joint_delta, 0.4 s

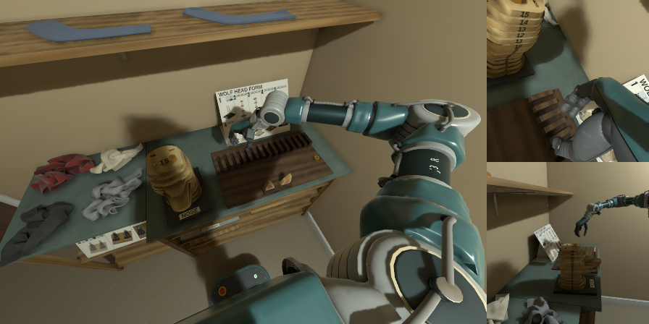R joints 86 64 -96 112 75 -46 16, 528 -169 258, 0 0 -100, 80 59 0, 36, tips 15 21 124, 23 72 125, 6 73 126, -10 40 66, -21 39 59. Torso joints 812. Base. Head -20 53. Camera 123 -30 725, 56 -20 -80, -34 -94 0

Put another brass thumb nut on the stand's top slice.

R450599501464527553422501t499499500i500500500m500500500r500500499l500500500 B500500500 E500500
